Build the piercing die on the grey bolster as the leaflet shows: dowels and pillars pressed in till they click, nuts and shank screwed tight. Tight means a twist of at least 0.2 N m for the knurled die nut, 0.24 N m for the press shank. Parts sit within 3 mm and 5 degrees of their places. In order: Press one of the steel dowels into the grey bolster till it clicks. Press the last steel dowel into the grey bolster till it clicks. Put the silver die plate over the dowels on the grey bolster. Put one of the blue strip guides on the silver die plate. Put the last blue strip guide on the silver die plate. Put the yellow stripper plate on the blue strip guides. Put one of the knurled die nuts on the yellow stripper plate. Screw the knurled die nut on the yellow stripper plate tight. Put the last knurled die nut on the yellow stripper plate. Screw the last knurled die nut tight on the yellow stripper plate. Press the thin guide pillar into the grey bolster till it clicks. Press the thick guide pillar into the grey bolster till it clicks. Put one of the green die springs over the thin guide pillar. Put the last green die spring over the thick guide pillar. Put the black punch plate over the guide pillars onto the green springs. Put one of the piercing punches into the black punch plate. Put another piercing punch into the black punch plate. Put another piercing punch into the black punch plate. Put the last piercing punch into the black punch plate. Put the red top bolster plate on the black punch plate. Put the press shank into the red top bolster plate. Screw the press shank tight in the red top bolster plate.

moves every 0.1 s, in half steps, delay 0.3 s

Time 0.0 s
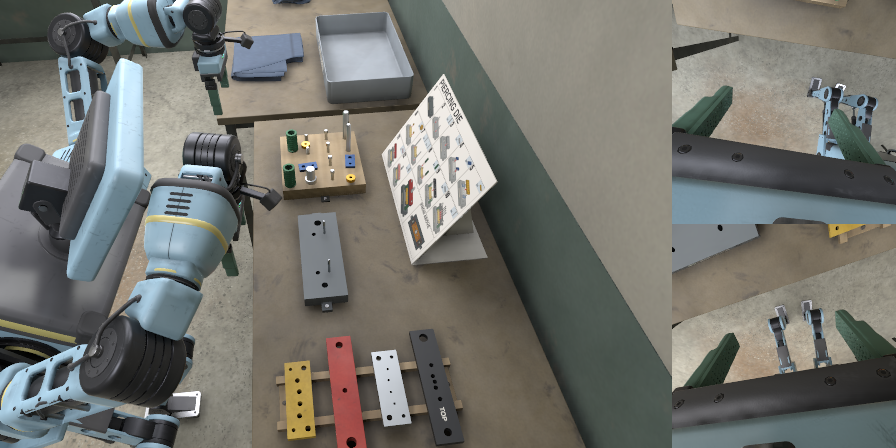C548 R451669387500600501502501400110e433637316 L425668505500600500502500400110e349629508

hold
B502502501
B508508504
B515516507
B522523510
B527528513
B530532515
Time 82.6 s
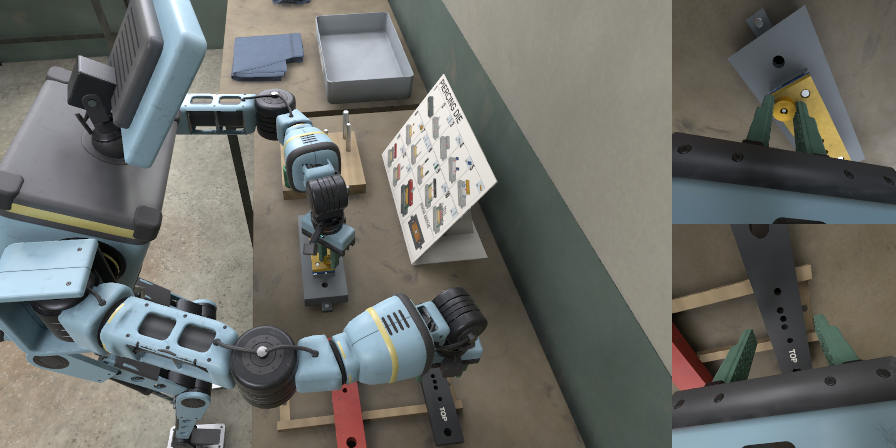C548 R545719346500600500599500510066e471663326 L491716414500600499427501568023e460664485

hold
hold
hold
hold
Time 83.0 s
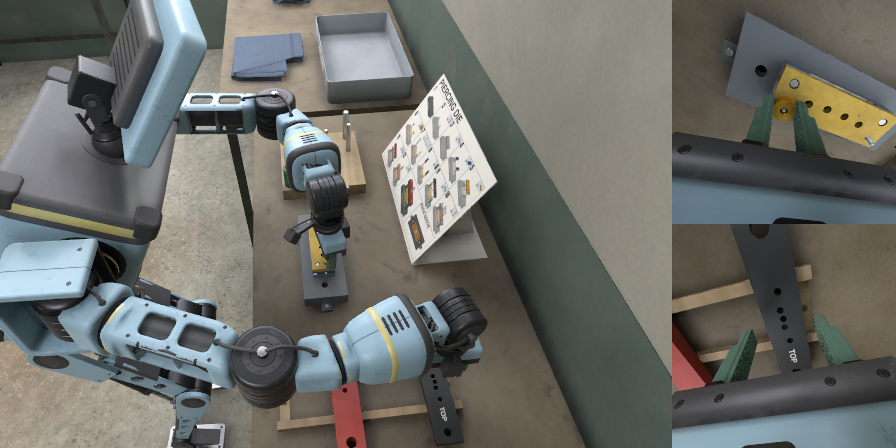C548 R545719346500600500599500510066e471663326 L491716414501600499461501592024e460664485

L500500500500508500500
L500500500500518500500
L500500500500518500500
hold
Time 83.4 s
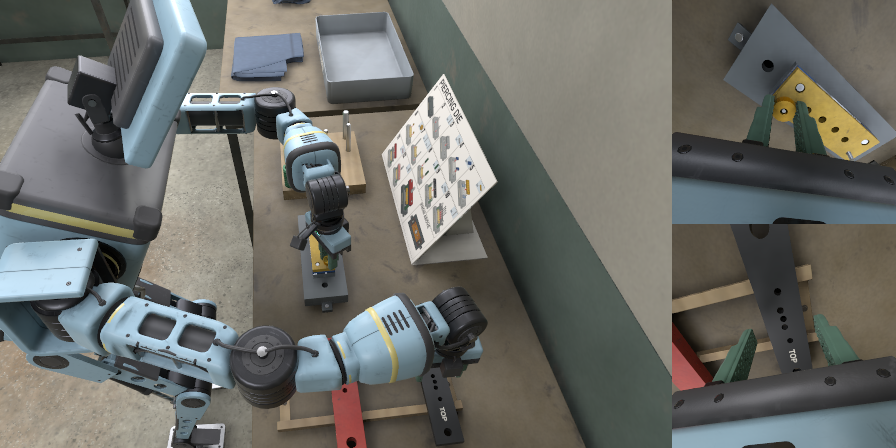C548 R545719346500600500599500510066e471663326 L491716413501600499445501584023e460664485

hold
L498500501500504500516
hold
L500500500
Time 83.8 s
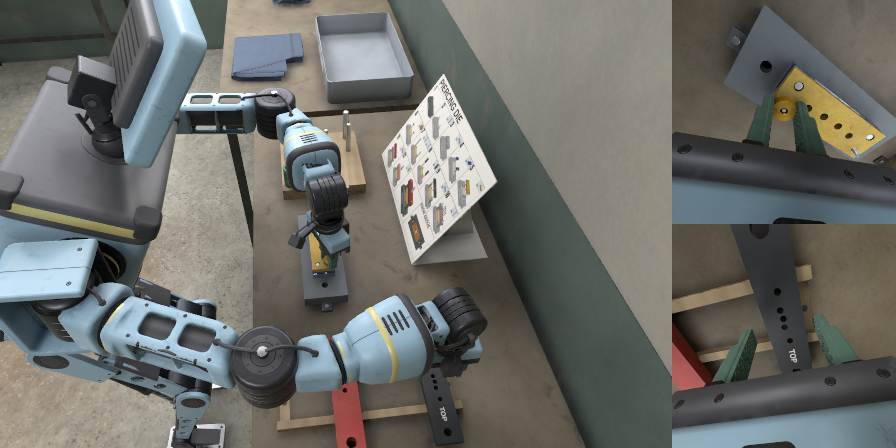C548 R545719346500600500599500510066e471663326 L491716414501600499451501587023e460664485

hold
L500494500
L500464506500496500500
L497434521500490500500
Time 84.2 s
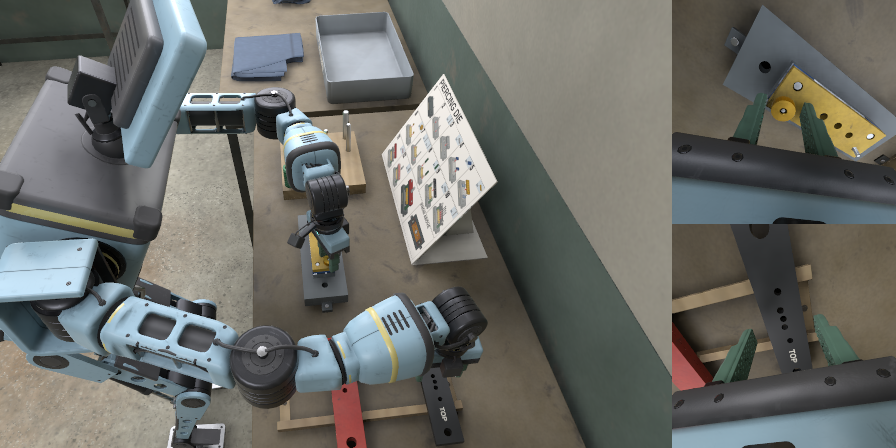C548 R545719346500600500599500510066e471663326 L491716414501600499453501588039e460664485

L491436560500474500500
L483456601500456500500e482478594
L481480626500440500500e469488618
L477496632500430500500e459500619
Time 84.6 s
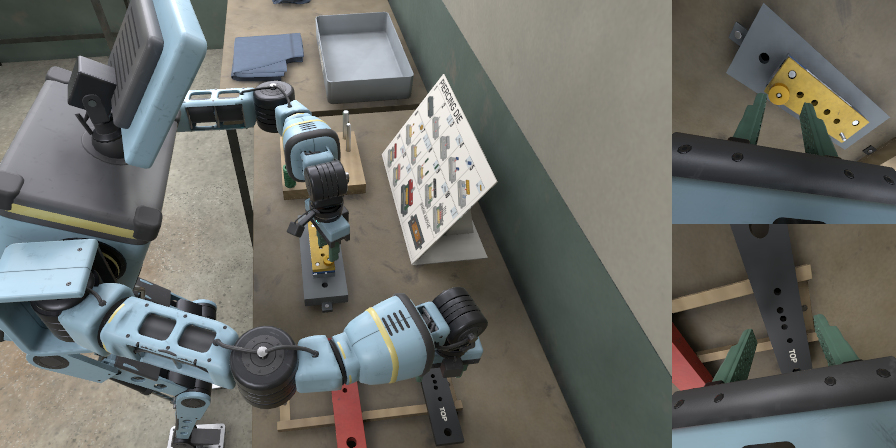C548 R545719346500600500599500510066e471663326 L490707417501600499448501585039e460660487

L477506632501422502500e449508616
L479506633500418503500e439506611
L477508634500414503500e431506605
L477506634501412502500e425504597
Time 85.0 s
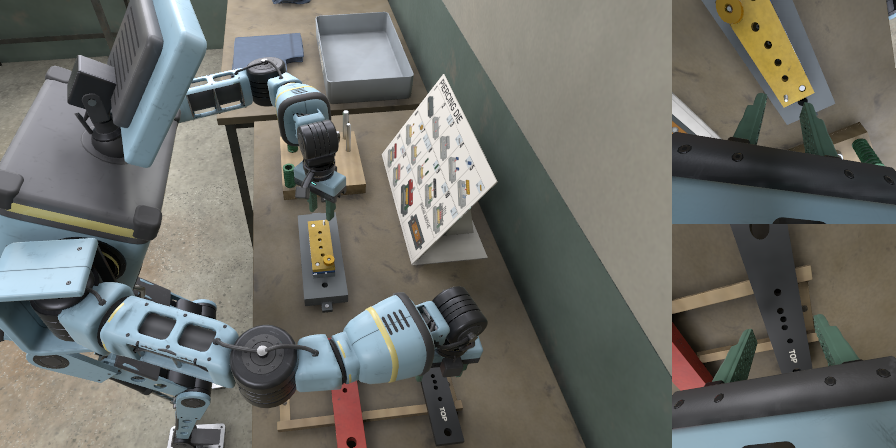C548 R545718347500600500599500510066e471663326 L486703443502600499415502553039e454658510

L476506633501410502500e419504590
L477504632500410500500e414502581
L477504632500414500500e412502569
L477506632501418502500e413504561
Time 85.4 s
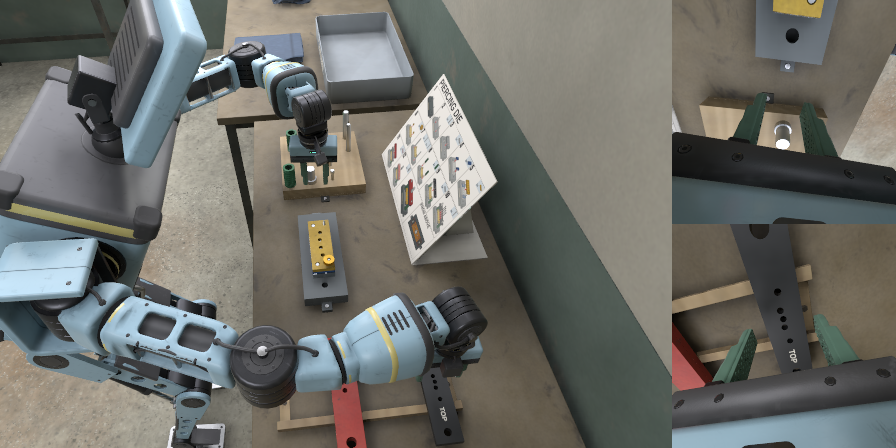C548 R545719346500600500599500510066e471663326 L482705472501600499400501492039e440659533

L479506633501424502500e415502551
L478510629501430502500e414502544
L480514616502442499500
L483528601500456500500
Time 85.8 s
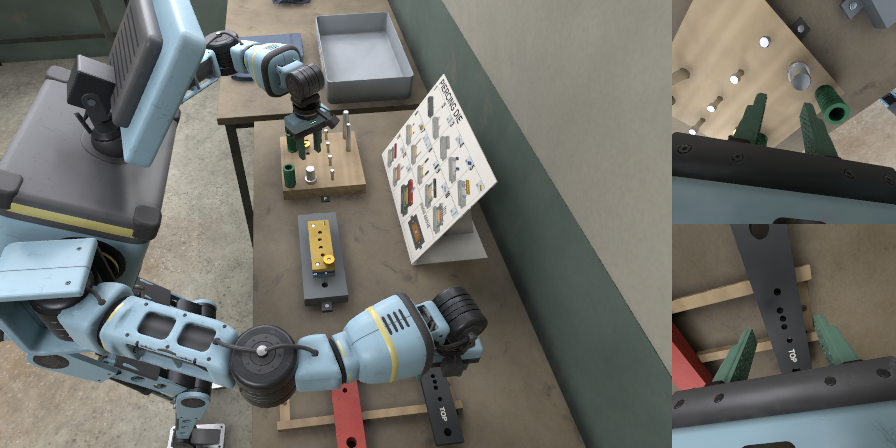C548 R545719346500600500599500510066e471663326 L477706500501600499425500434039e421659549

L489542567501472502500
L496546535501486502500
L499532511502496499500
hold
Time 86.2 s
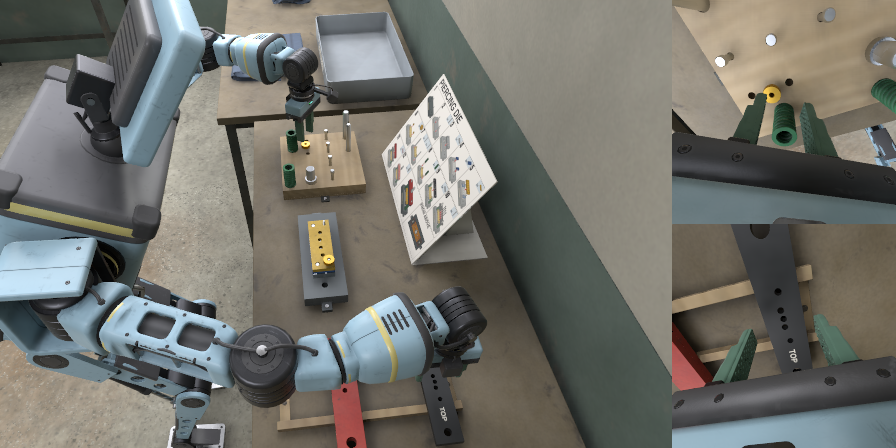C548 R545719346500600500599500510066e471663326 L474710524501600499456500410039e404661556

hold
hold
L500516500
L502530499
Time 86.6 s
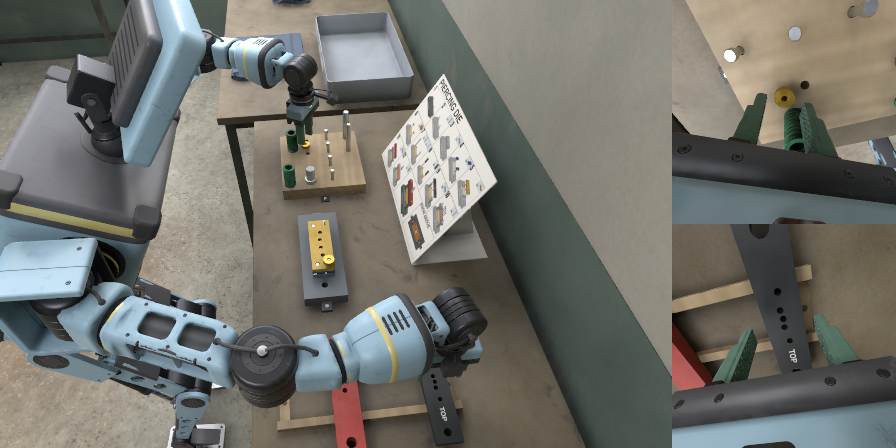C548 R545719346500600500599500510066e471663326 L473716527501600500460500408039e402662557

L500534500
L500528500500498500500
L499518498
L502506499500500500500
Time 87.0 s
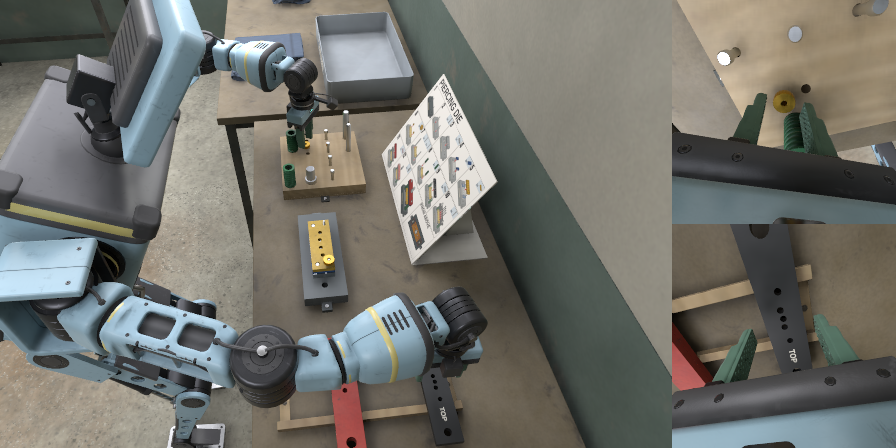C548 R545719346500600500599500510066e471663326 L474720527501600500459500409039e402663557

L500500500
hold
L500498500500500500461
hold
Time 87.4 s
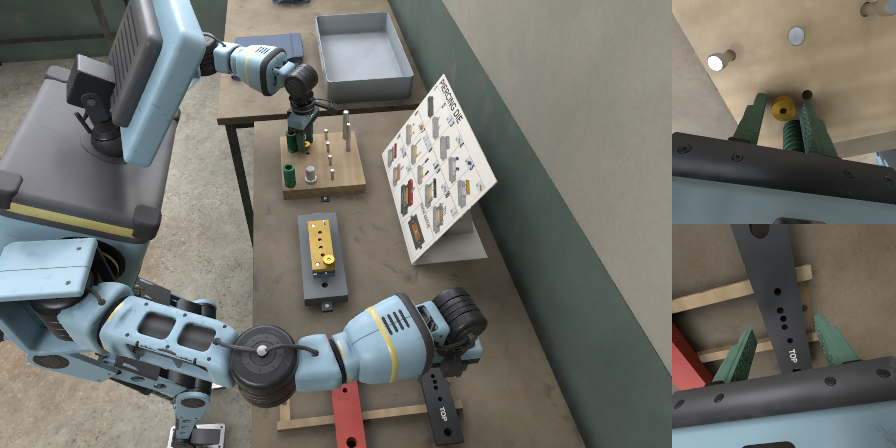C548 R545719346500600500599500510066e471663326 L473723526501600500460500408039e402664557

L500500500
hold
L500496500
L500470494500496500500
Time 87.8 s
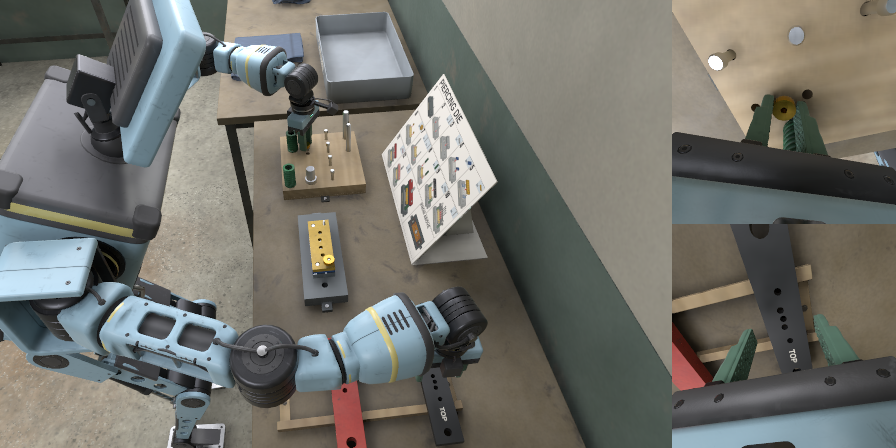C548 R545719346500600500599500510066e471663326 L473723526501600500460500408024e402664557

L504440483500490500500
L511430448500472500500e533478490
L517438412500452500500
L522460390501436502500
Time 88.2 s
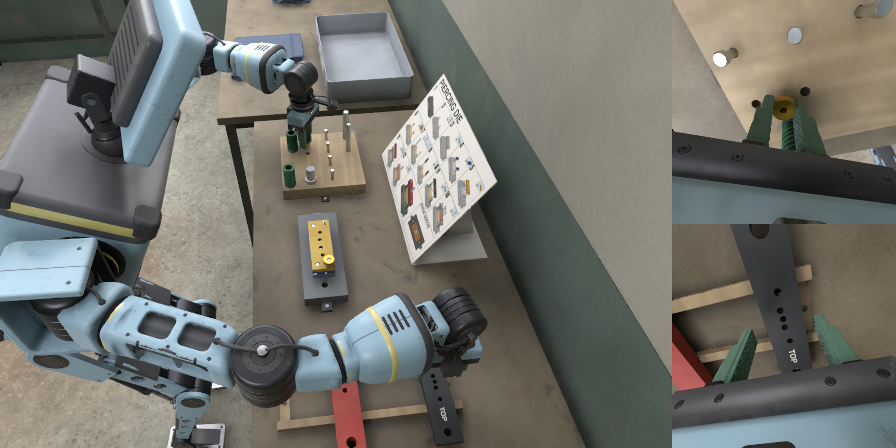C548 R545719346500600500599500510066e471663326 L474718526501600500462500407023e402664557

L523482381500428500500
L522496380500422500500e580496456
L522496380499418498500e581494447
L522496380499416498500e580496443
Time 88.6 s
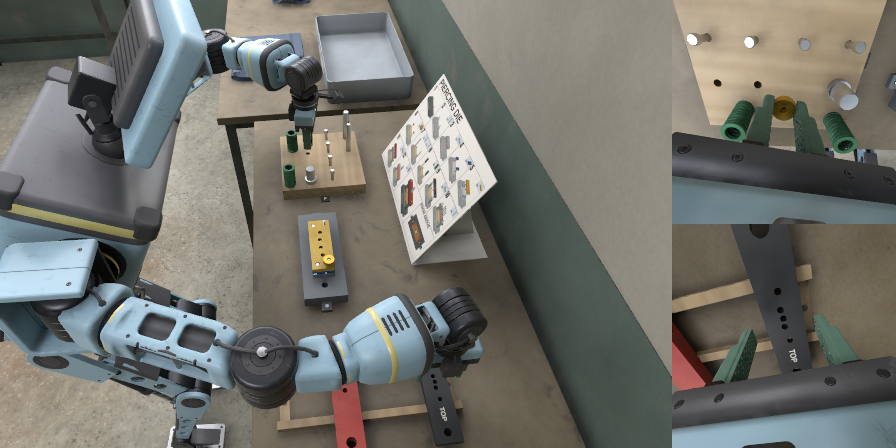C548 R545719346500600500599500510066e471663326 L477707507501600501499501400023e413660553

L523498378500414500500e581498434
L523496376500414500500e580498424
L526492373499418498500e577494414
L522500380499428498500e565496416
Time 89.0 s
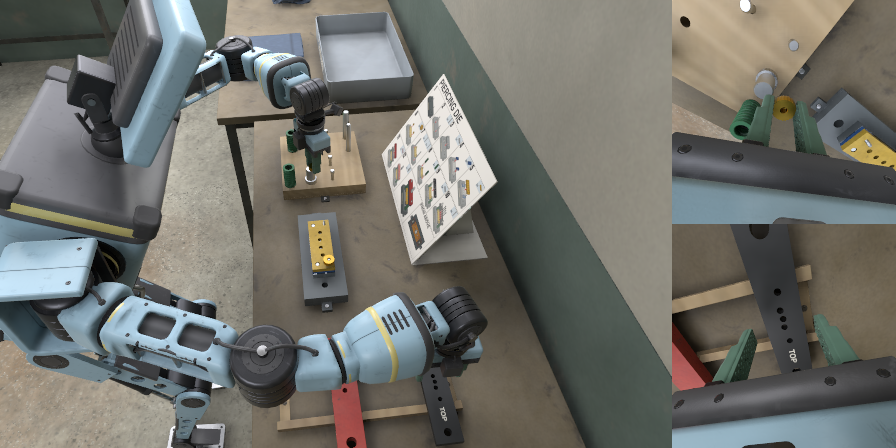C548 R545719346500600500599500510066e471663326 L481707481500600500556500417023e430660542

L519502390499442498500
L514514415499458498500
L510526444500474500500
L507526471500486500500
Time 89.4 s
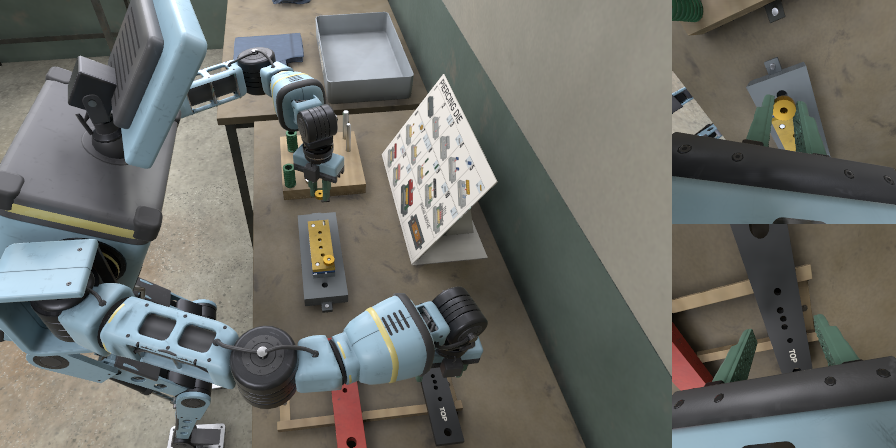C548 R545719346500600500599500510066e471663326 L486706454500600500592500460023e447659524

hold
hold
L500500500
hold
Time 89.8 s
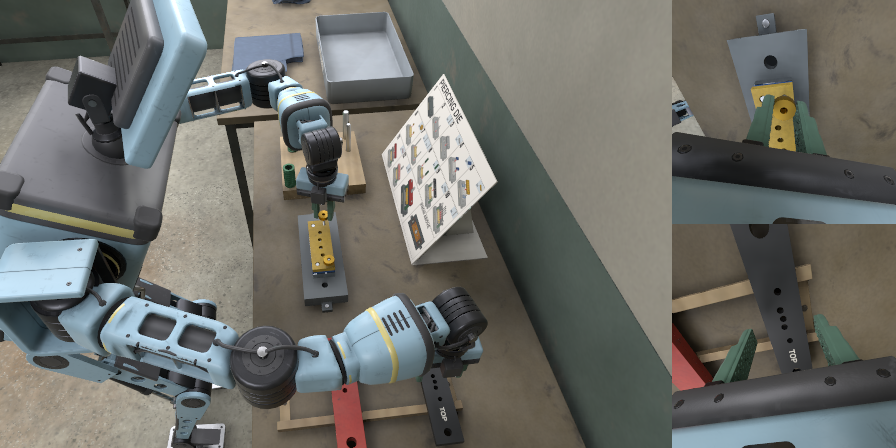C548 R545719346500600500599500510066e471663326 L488711443500600500597500476023e453661513

L500502500
L498508501
L498514501
L500518500
L500518500
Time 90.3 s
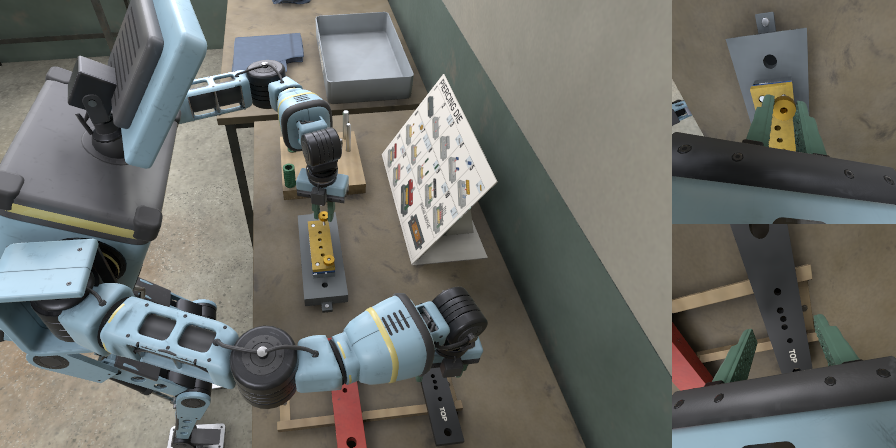C548 R545719346500600500599500510066e471663326 L488711443500600500597500476023e453661513

L500514500
L500508500499510498500
L500504500500550500500
L500504500500590500500e500494500
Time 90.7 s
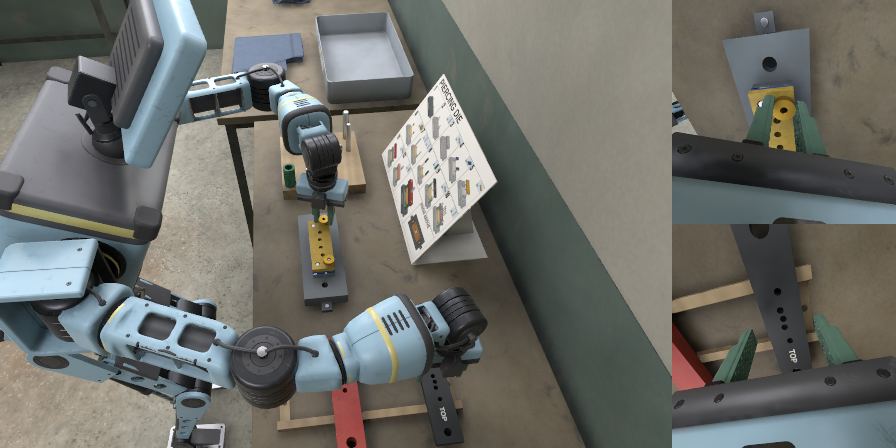C548 R545719346500600500599500510066e471663326 L488715443500600500597500476023e453663513

L500504500500610500500
L498504501500614500500
L498504501500614500500
L498504501500614500500e500496500
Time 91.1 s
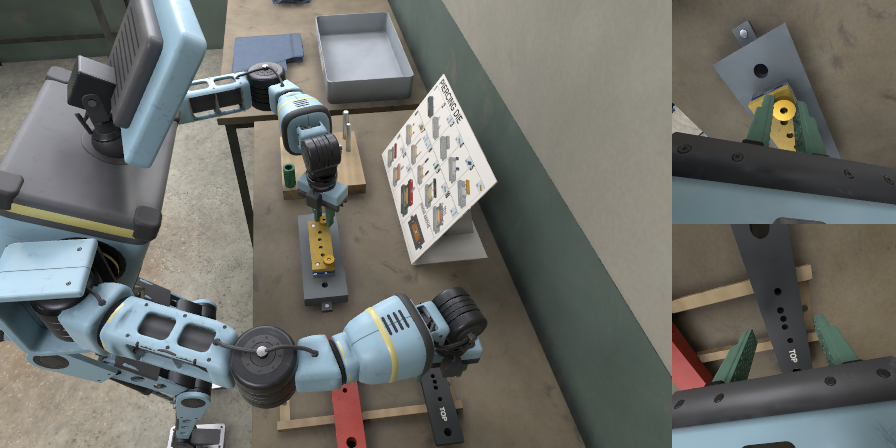C548 R545718346500600500599500510066e471663326 L488715443501600499577499437023e453663513

L498504501500614500500
L498504501500614500500
L498504501500614500500e502498499
L498504501500614500500
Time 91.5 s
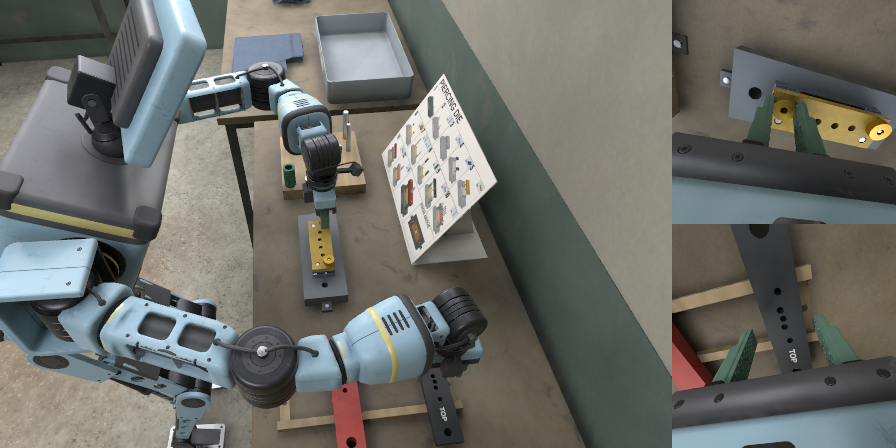C548 R545719346500600500599500510066e471663326 L488715443501600499505499400023e453663513

L498504501500614500500
L498504501501614502500e500498500
L498504501501614502500
L498504501500614500500
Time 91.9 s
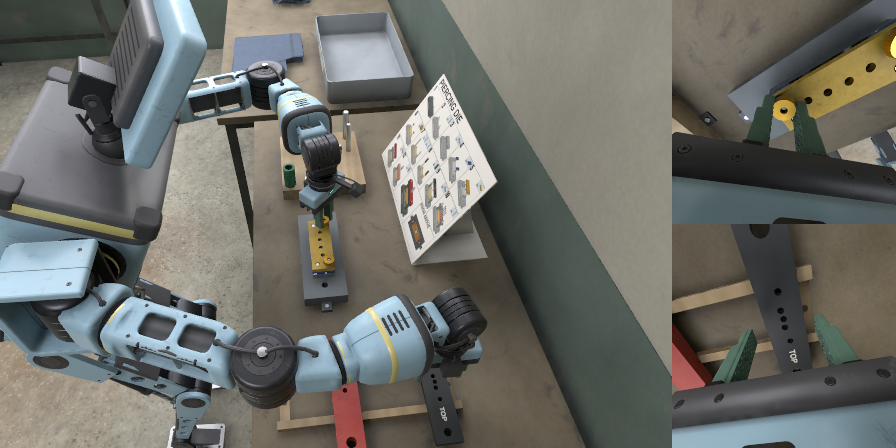C548 R545719346500600500599500510066e471663326 L488715443501600499430500429023e453662513

L498504501500614500500e500498500
L498504501500614500500
L500502503500614500500
L500502503500614500500e500498500
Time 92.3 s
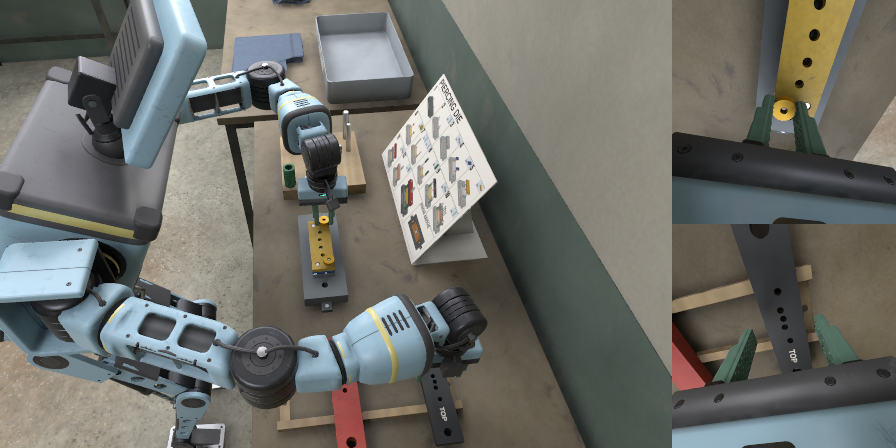C548 R545719346500600500599500510066e471663326 L488715443501600499400501504023e453662513

L500502503500614500500
L501502502500612500500
L500502500500612500500e500498500
L500502500500612500500
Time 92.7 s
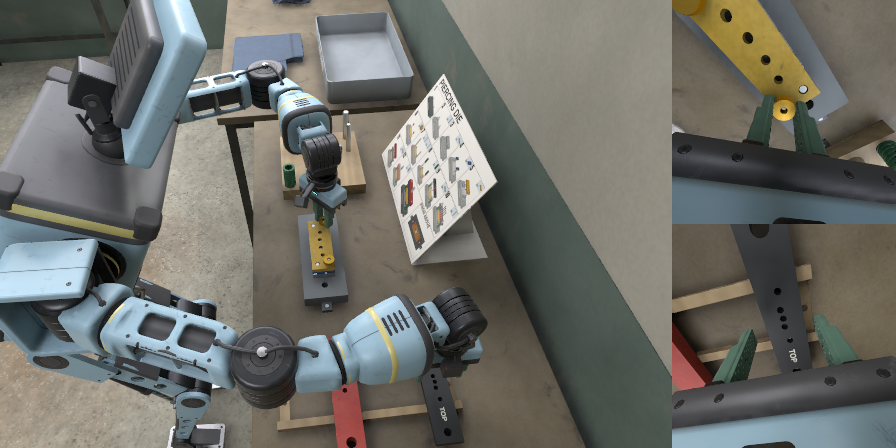C548 R545719346500600500599500510066e471663326 L488715443500600499437501577023e453662513

L500502500500614500500
L500502500500612500500e500498500
L500502500500612500500
L500502500500602500500
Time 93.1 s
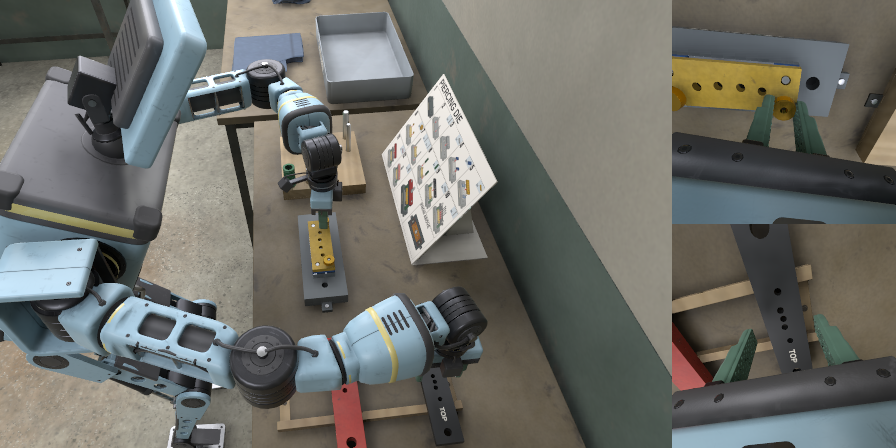C548 R545719346500600500599500510066e471663326 L488715443500600499514501599023e453661513

L500502500500562500500
L500502500500522500500
hold
hold
